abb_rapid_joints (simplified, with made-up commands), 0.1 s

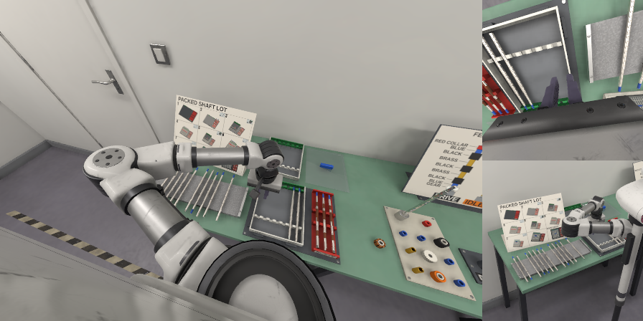R joints -74 96 96 137 90 82 116, 566 31 894, 0 0 -100, 0 100 0, 17. Torso joints 656. Base. Head 16 49. Camera 245 22 1445, 64 18 -75, 28 -96 0
MoveAbsJ [-73.6,95.9,95.9,137.4,90.4,81.6,116.5], v10, fine, tool0;
g_MoveTo 17.1;
Set_torso [656.2];
Set_base [0.0,0.0,0.0];
Set_head [16.1,48.6];

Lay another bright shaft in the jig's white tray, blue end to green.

MoveAbsJ [-82.3,96.6,96.1,135.9,89.9,81.1,126.8], v400, fine, tool0;
Set_base [-0.2,0.0,0.0];
